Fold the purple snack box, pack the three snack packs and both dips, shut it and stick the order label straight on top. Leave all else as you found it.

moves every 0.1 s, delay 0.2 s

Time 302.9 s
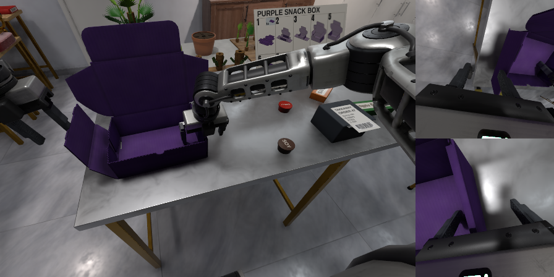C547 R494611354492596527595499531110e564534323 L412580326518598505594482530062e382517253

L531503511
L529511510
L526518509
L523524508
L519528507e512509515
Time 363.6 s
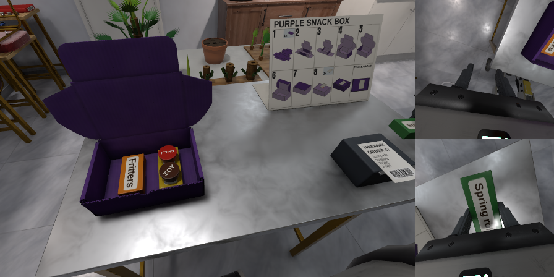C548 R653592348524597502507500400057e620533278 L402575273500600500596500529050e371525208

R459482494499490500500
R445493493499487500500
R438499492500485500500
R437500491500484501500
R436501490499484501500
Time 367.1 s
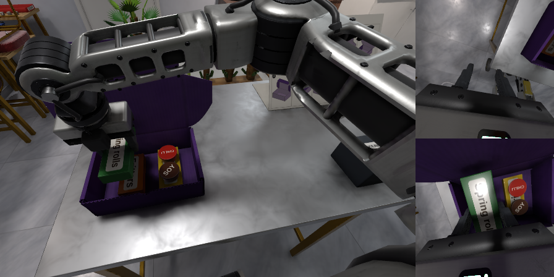C548 R449583317495597524598500522057e522523317 L402574273500600500596500529050e371525208

R500514501
R500529501
R500537501
R500536500
R501528500
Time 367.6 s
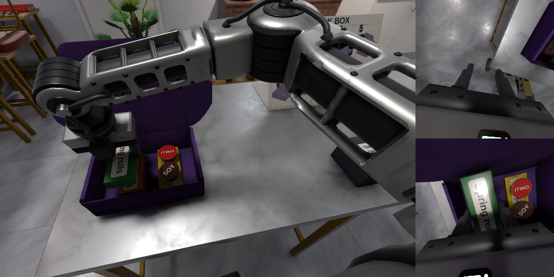C548 R449591317495597524598500521057e522526317 L402574273500600500596500529050e371525208

R501518500500501501514
R500508500500500501510
R500502500500500500500
hold
hold
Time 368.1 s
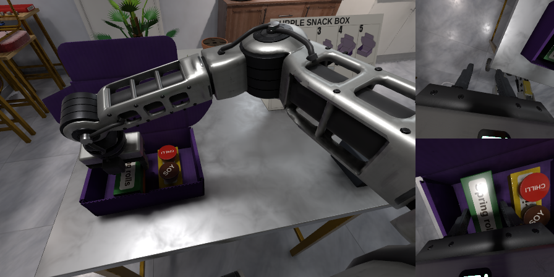C548 R449602317495597524598500521067e521533317 L402574273500600500596500529050e371525208

hold
R500479500 L516500509
R501458500 L532500517
R505450501 L540500521
R512457500499500499500 L539500521e508474543
R528470500497499499500 L539500521e512475544
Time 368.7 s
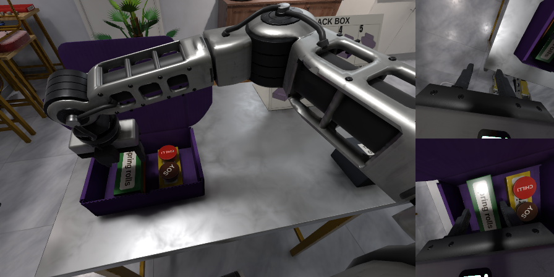C548 R450591317495597524598500521067e522528317 L411574278500600500596500529050e372521215

R544483500496498499500 L537500520e513480540
R555491501495498499500e553492510 L524500513e509489525
R559494500495498498500
R561496499495499498500 L500499500
R561497499494499498500
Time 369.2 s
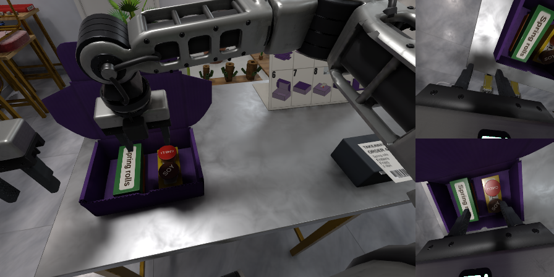C548 R470579317495598518597500523067e539520321 L427575287500600500596501529050e377510236

R562496500494498498500
R562496500494498498500 L500500500
R562496500494498498500
R561496500494498498500
R561496500494498498500e555505471
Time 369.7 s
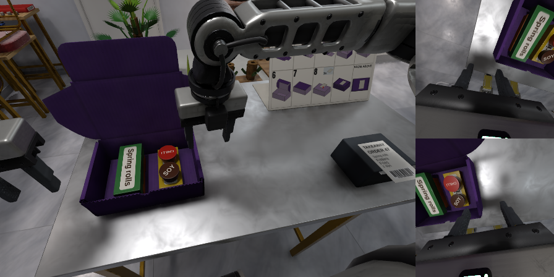C548 R499576317497600509597500526067e572521319 L427574287500600500596500529050e377510236

R558496500495499498500e549504468
R537498500497499498500
R514500499
hold
hold
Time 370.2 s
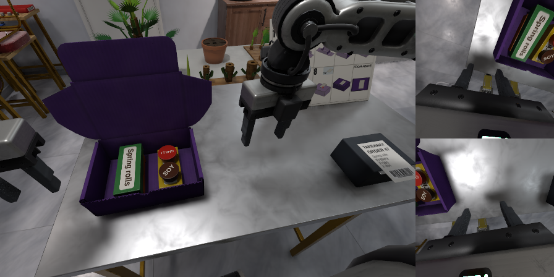C547 R527574317500600501596500529067e598523306 L427574287500600500596500529050e377510236

B500500499
B498500492
B495500479
B492500464
R501500500 L501500500 B490500451
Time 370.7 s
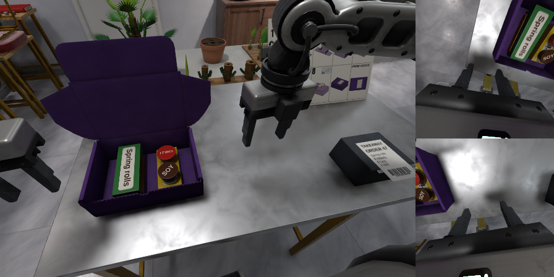C548 R528574317500600500596500529067e598523307 L427575287500600500596500529050e377510235

R501500500 L501500501 B487501440
B485501432
B484501427
B484501426
B485501428
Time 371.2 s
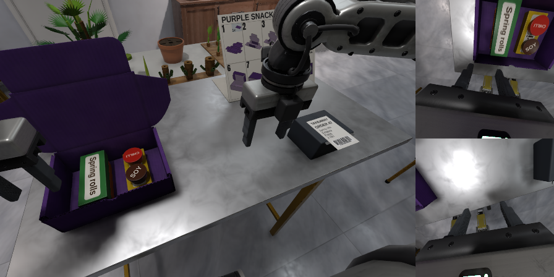C548 R528574317500600500596500529067e596523309 L427575287500600500596500529050e376510234

B486501434
B488501442
B490501453
B493500466
B496500481
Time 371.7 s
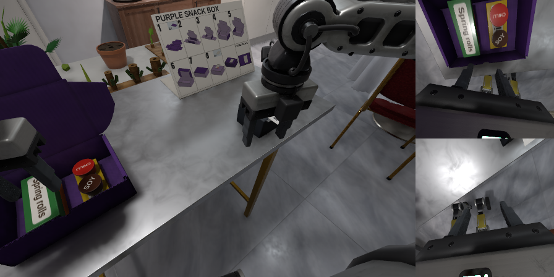C547 R528574317500600500596500529067e597523308 L427574287500600500596500529050e377510234

R499500501 L499500500 B498500496
B498500513
L499500499 B497500530
R499500500 B495500545
L499500499 B494500557
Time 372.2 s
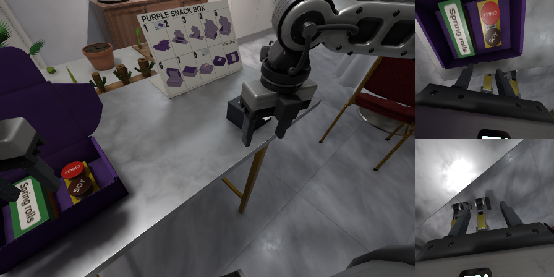C548 R528574317500600500596500529067e599523306 L427574287500600500596500529050e377510236

L499500499 B493499566
B492499571
B492499571
B493500566
R499500500 B494500558
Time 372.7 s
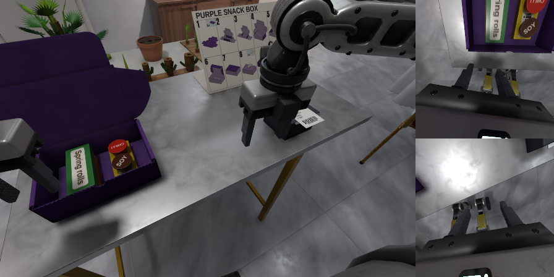C548 R527574317500600500596500529067e600523304 L427574286500600500596500529050e377510239

R500500500 B495500547
B496500533
B498500516
R501500500 L501500501
hold
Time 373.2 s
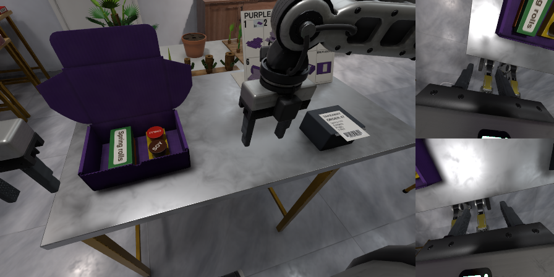C547 R527574317500600500596499529067e599523306 L427574286500600500596500529050e377510236

hold
hold
R491500512495512505497 L491498512500487495500
R483500525490525511494 L483497525500474489500
R478501531488530514500 L478497532500468486500
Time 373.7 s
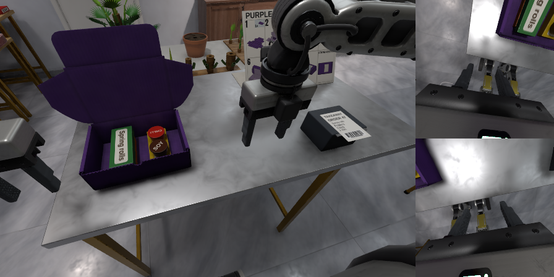C548 R528574317500600500596500529067e598523306 L427574287500600500596500529050e377510236

R478500531489531514500 L478496532500468486500
R479499531489531513500 L478495531501468487500e498505496
R479499532489530513495 L478495532501468487500e499503498
R478499532489530514500 L478495533501468487500
R479499533489530514500e495505504 L477496532500468487500
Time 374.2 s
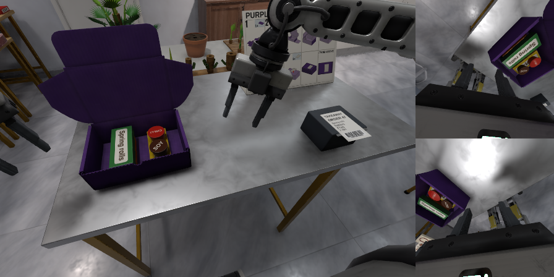C548 R516574334472595486593523471056e596527308 L415572303523597507560480577050e375514233

R479499534489530514500 L477495532500468487500
R479499534489530513495 L477495533500468487500
R479499534488529512500 L477496534500470488500
R480499535488527511500 L478496534499472489500
R482500536488521507500 L482498535494479491500
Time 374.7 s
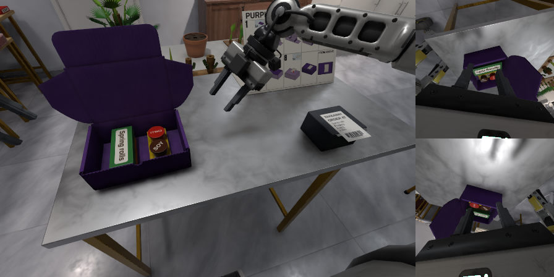C548 R504574352443582491555530422051e592531311 L403570321537589526500472596050e375517235

R483501535487513502500 L486500535490487492500
R486502531487506499500 L491501532489494495500
R489503525489502497500 L493502527490498497500
R491502522490501497500 L495501523490500497500
R493500515493500498500 L497501516493500498500
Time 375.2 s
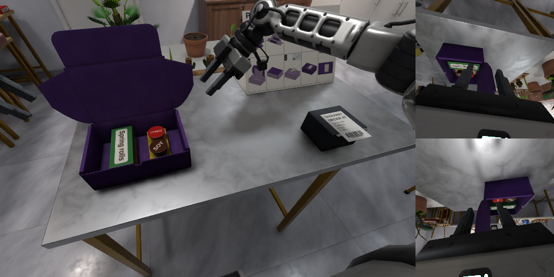C548 R496574369436576489530512405051e578534318 L395569338542588524471488595050e381518251

R497500507497500499500
hold
L499499500
hold
R500501500500500500492 L500501501500500500493
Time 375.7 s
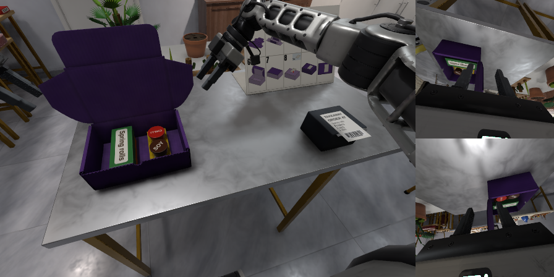C547 R493574374438577483530503405051e565534322 L394569343544588516471497596050e390521265

R493501497498500499500 L507501502497500499500
R484502493495501498492 L517502504494500498493
R477503491492501498500 L524503507493500498500
R476503491492500498483 L525503507492500498482
R483502493494500498500 L518502504494500498500
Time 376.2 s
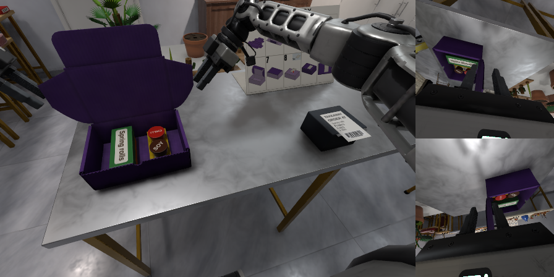C548 R489575372439577480529498404035e562534322 L399570345546588512471503596036e393521268

R493501497497500499482 L508501502498500499482
R499500499500500500500
hold
R500500497500506499500 L502499498499494501500
R500499494500516498500e534493496 L503499494499485502500e477483475
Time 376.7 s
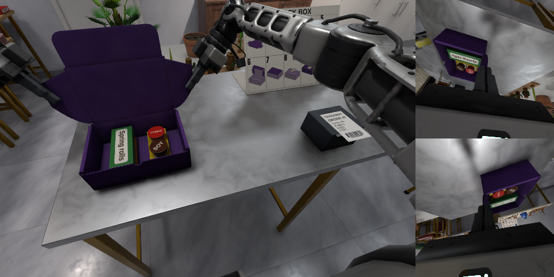C548 R483576370441576474529491405002e554534323 L404571347547588506471509595002e399523274

R501499490501522498500e541489495 L505499491500478502500
R500499488501525498500 L506499490499475502500
R499499488500527497500 L508499490499473502500
R498499487500528497500 L509499490499472502500
R497499487500528497500 L510499491499472502500
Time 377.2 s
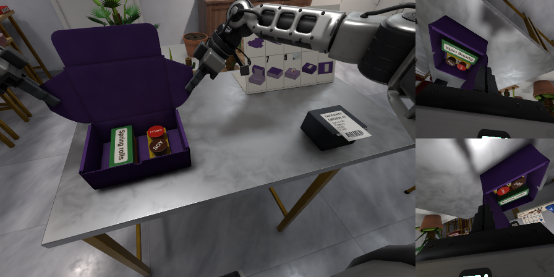C548 R484575366438578497495492400002e570530321 L406570343540589520441508580002e388515262

R496499488500528497500 L511499492498472502500e495485484
R494499489500527497500 L511499493498472502500e497490489
R493499489500527497500 L512499494499473502500e499493493
R492500490500528497500 L512499496499473502500e502493498
R491500491500528497500 L512499498498472502500e506492504
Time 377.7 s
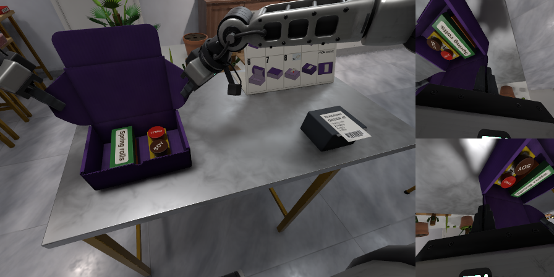C548 R482575360448581528446494416002e576518317 L411570339521591536408506539002e384508250

R490500492500528497500 L512499499499472502500e509492509
R490500494500528497500 L513499500499472502500e513489513
R490500494500527498500 L513500501499473502500e514492516
R490501495502526498500 L512500501500475502500e514494516
R492503494505522500500 L510503499505479503500e510496511
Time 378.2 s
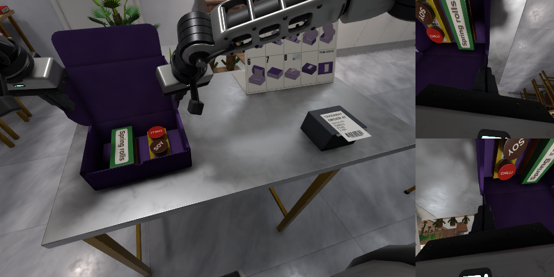C548 R477575355472582550411498454002e562507318 L418570338497592539401502488002e387503253

R497507492514513503500 L508507492513487505500e497503498
R502511489521504506500 L506511486521496507500e485512488
R504513488523500507500 L504514483523500507500e481522488
R504514488524500507500 L504516484523500507500e484526494
R503516490524501507500 L504518486524499507500e490529502
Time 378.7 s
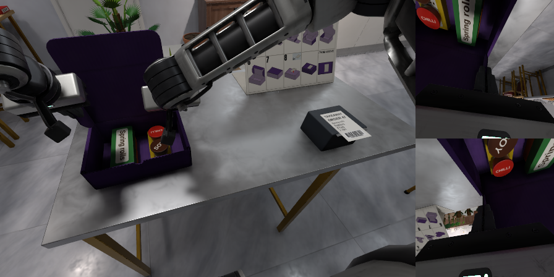C548 R475577352483569571403499477002e548505318 L422572335480582553407500464002e388503254

R502514492521501506500 L503516489521499506515e494527506
R500508496512500503500 L502510494512500503511e497516504
hold
R500500500500500500500
L500500500499500500512
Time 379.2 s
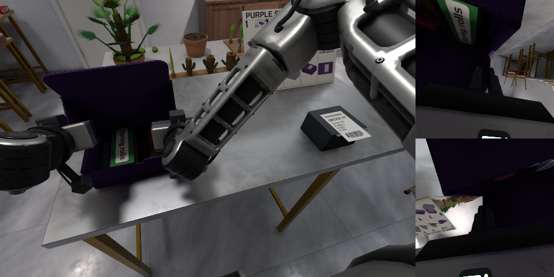C548 R477584347477536590403496477002e538515320 L424579328472554580406503465013e383516254

hold
hold
hold
L501497496500500500503
L506486481
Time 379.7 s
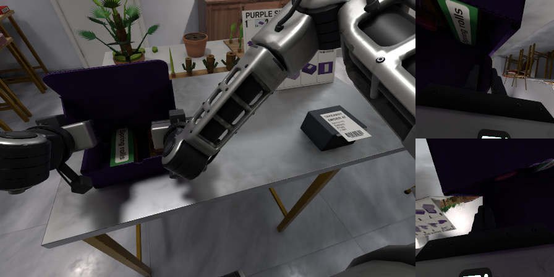C548 R477584347477536590403496476002e538515320 L424579328473554579406503465025e383516254

L508477470498502501504
L504475473494506504500
L498478483490511508505e489489470
L492480493486516511500
L487481499483519513504e492490468
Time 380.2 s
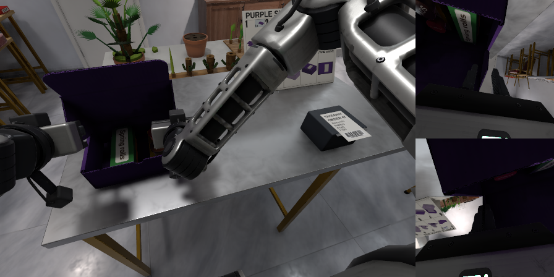C548 R476584347477536590403496476002e538515320 L426570318475558578404498471037e381511247

L485481502482520513500
L485481502482521513504
L485481502482521514500
L486481502482521514504
L487482505482521512500
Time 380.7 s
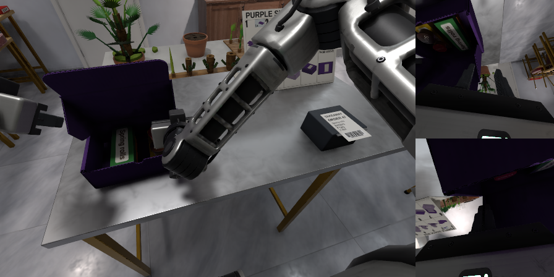C548 R477584347477536590403496476002e538515320 L420561317484574566404474506045e378506233

L490483508482522510504
L494484512482523509500
L497484516482523507503
L499485521481523505500
L502486523481523504500
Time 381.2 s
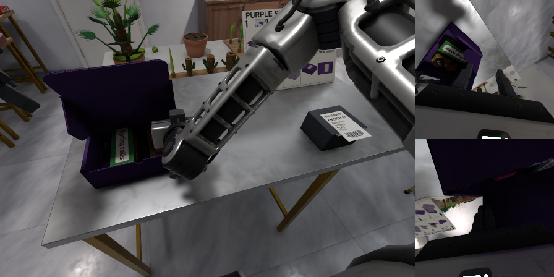C548 R477584347477536590403496476002e538515320 L414550322490590542424466556056e381499236

L507488523482523503500
L515489522484521502500
R499500500 L528494520487518500500
L539499518490514499505e536499536
L545501516491512499500e538501533
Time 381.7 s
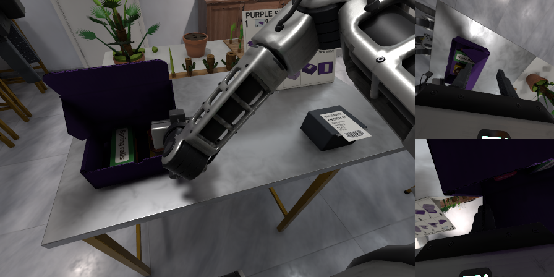C548 R477584347477536590403496477002e538515320 L419544333497599512455487588056e394496257

L542504510492510499500e533503527
L528511495496506499497
L513517483
L505523480
L504528483
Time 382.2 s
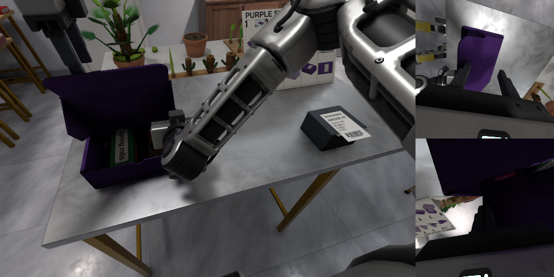C548 R476584347477536590403496476002e537516320 L438547337500600500471500596058e409497271

L503532488
L501533493
L498533502
L497529508
L497519507
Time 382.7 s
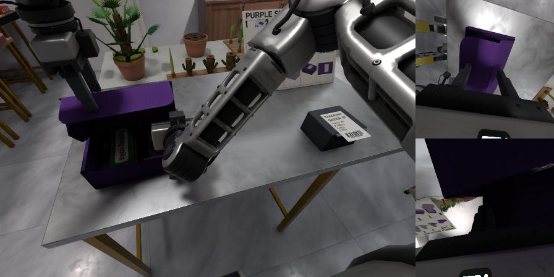C548 R476584347476535591403496476002e537516320 L440560331500600500471500596058e403500268

hold
hold
R500500500500501500514
R500500500500500500509
R500500500500500499508
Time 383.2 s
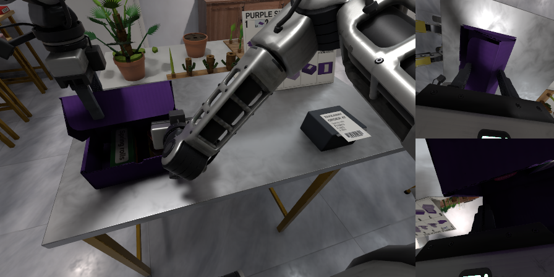C548 R476584347477536590403496476002e537516320 L439566333500600500471500596059e403503271

hold
hold
hold
R500501499
R503495489496497497500
R507487475491492493500
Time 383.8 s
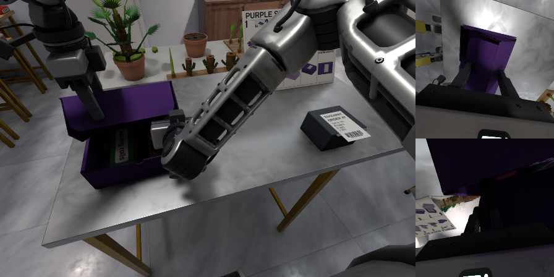C547 R476584347477536591403497477022e537516320 L439566333500600500471500596059e403503271

R517482477489489488500
R528483489488488483500
R535486501489487480500 L500506497504498502500
R536488507489485478500e559479484 L502513491510497504496e491492488
R531489509491483477500e558495487 L502519486513497505500e489491485
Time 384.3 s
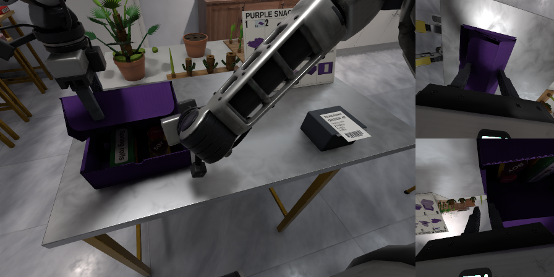C548 R485577339472555579409511460022e550503317 L439566333500600501471500596059e403503270

R520490508493479478500e547505490 L503522485513498504500e490493486
R514493506494477478500e535509492 L502523486513499504500
R512493505494476478500e523503492 L502524487513500505496
R512493504494476478500 L502525489513500505500
R512492504494475478500 L501525491512500504513
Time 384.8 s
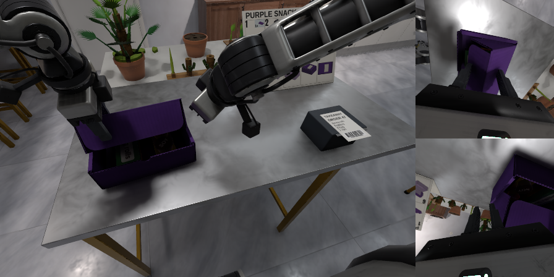C547 R498571342474576559439535429022e576500311 L441575326492597524469475592053e398499264

R513493504494475478500 L502524490501500500500
R514493505494476478500 L504521487486500496514
R510495503495483484500 L504517488476500493500
R504498501498492493500 L503515489472500491500
R501500500500498498500 L502512493477500492500
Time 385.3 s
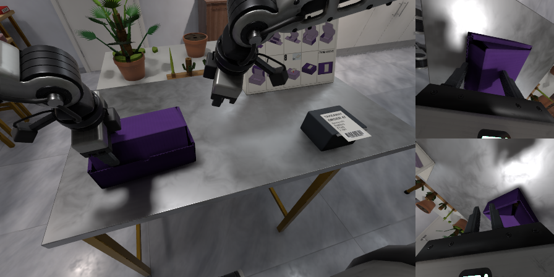C548 R504567345485590541490540409022e580496307 L443586320492597524469475592072e398501265

L502511496485500494500
L501508498493500497500
hold
L500492499
L500479499
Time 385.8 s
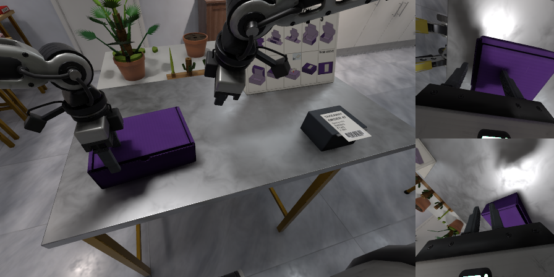C548 R505567345486591540495540408022e579495307 L444591318502600496468505595072e398510270

L500469501e501484493
L500467501
L500477500
L500490500
hold
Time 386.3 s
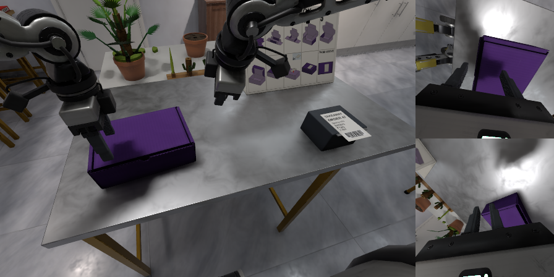C548 R505567345486591540495540408022e579495307 L444579318502600496468505595072e398504267

hold
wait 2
B499500498
B495500488
R500500500 B489500472
B482501454
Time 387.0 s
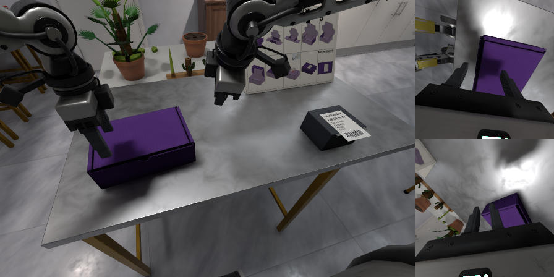C548 R505567345487591540495540408022e579495307 L444578318502600495468505595072e398503266

R502499499 B476501442
L501500500500501500500 B473501435
B473502433
B474502436
B478501446
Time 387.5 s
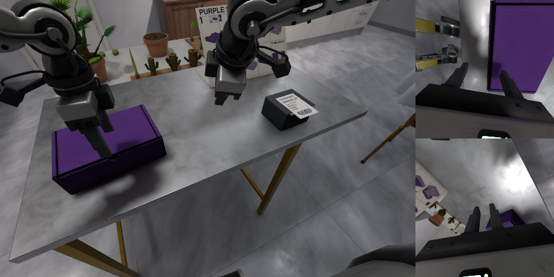C548 R505567345486591540495540408022e580495307 L444578318502600495468505595072e399503267

B484501460
R499501501 B491501477
L498500500
R498501501 L498500500500499500500
hold
